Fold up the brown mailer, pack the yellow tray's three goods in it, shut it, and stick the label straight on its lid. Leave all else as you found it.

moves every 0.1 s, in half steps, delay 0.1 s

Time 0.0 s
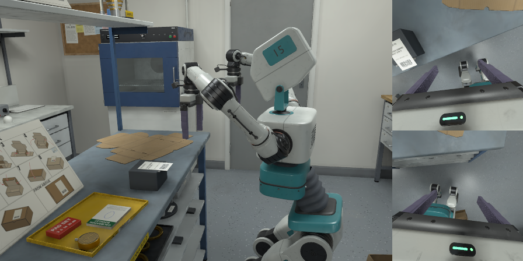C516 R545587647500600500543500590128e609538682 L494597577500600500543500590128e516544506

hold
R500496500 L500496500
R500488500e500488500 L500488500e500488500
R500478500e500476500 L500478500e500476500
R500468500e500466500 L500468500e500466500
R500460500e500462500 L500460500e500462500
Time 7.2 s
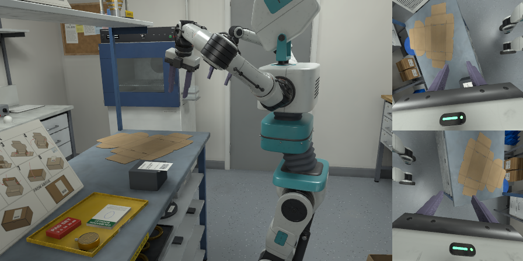C516 R526553671462592491415469544090e618513703 L480553574483592535587530462056e516510482

B500500497
B500500490
B500500479
L500500502 B500500467
R502500502 B500500457
R502500502500502500500 L502500502 B500500448
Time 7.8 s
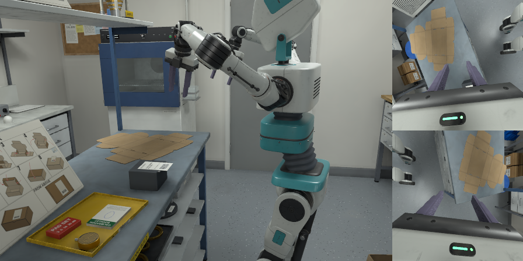C516 R530553675462592493417469547090e626513702 L480553580484592535586531458056e511510488

R502500500 L502500502 B500500440
B500500432
R502500500 B500500427
B500500424
B500500422
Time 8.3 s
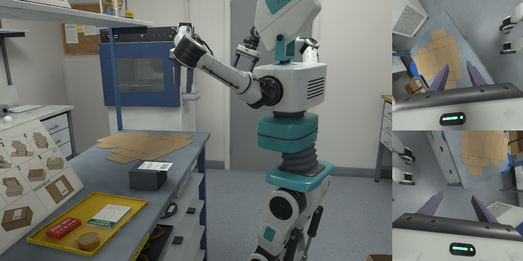C516 R558553690461592503433469567090e656513694 L485553611494592538573530438056e493509512

B500500422
B500500423
B500500426
R500500500 B500500431
B500500437
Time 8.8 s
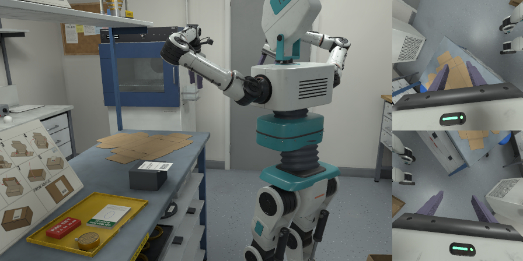C516 R593553699464592514455469584090e688513674 L501553644505592538552530420056e480509547

B500500444
B500500453
R498500500 B500500463
B500500474
L498500500 B500500485
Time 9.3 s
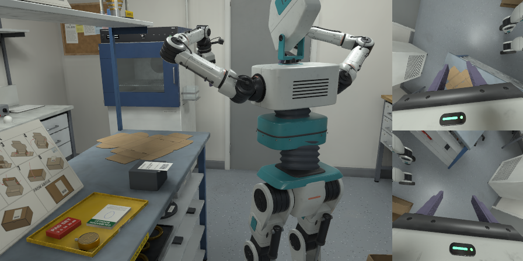C516 R618553699467592521472469591090e706513656 L517553663512592536535530411056e477509573

R498500500 L496500497 B502500495
B510500500
R498500502 B523500501
L499502506 B537500501
B549500500
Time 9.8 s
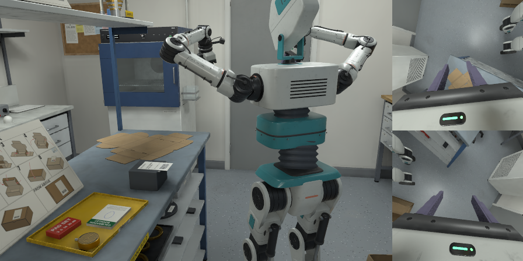C516 R620553702468592522475469592090e706513657 L517553668513592537533531411056e475510580

B556500500
B560500500
R500500500500498500500 B561500500
B559500500
B552500500
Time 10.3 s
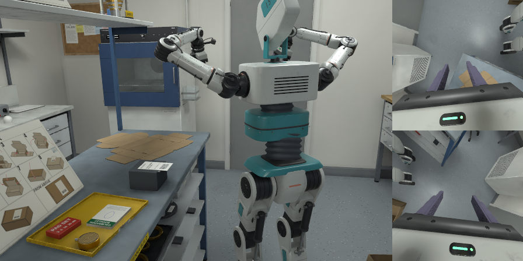C516 R610553731468592522474469591090e697513686 L508553698513592536533531411056e466510608

R500500498 B543500500
B531500500
B518500501
B506500502
B499500507
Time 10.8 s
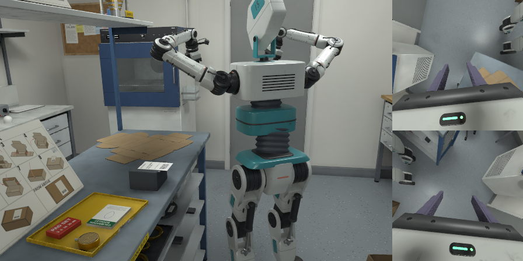C516 R603553751468592521474470592090e690513706 L501554718513592536533530410056e459510628

B498500515
B500500525
B501500534
R498500502 L498500500 B501500543
R498500500 L498500498500498500500 B500500551
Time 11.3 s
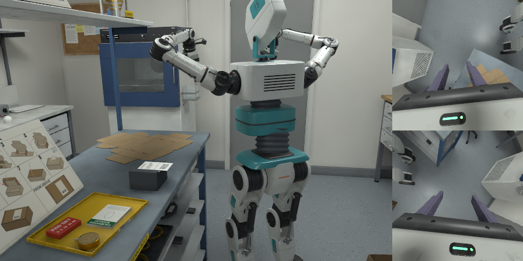C516 R594553752466592519467469589090e684513713 L495553711510592537539531413056e460510619

L498500498 B500500558
R498500500 B500500564
B500500569
B500500573
B500500577
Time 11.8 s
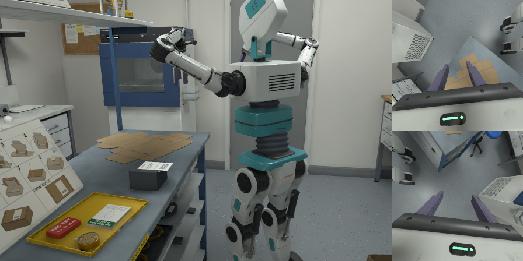C516 R566553750463592511448469580090e662513733 L478553688502592539558531425056e465510590

L500500498 B500500580
B500500581
B500500581
B500500580
B500500578
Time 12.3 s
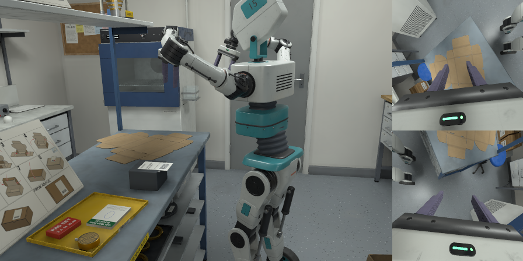C516 R530553738461592500427469561090e627513750 L465553653490592537578531445056e482510555

B500500575
B500500571
B500500566
B500500560
B500500554
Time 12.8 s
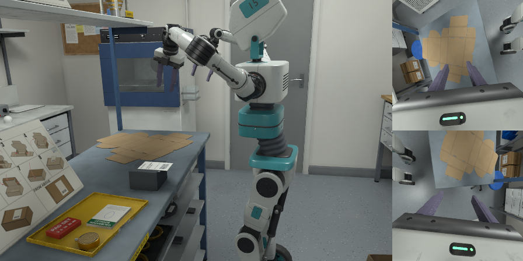C516 R502553718463592489413469538090e592513757 L463553618480592533590531469056e506510529

L500500502 B500500546
B500500537
B500500529
R502500502 L500498502 B500500520
B500500510
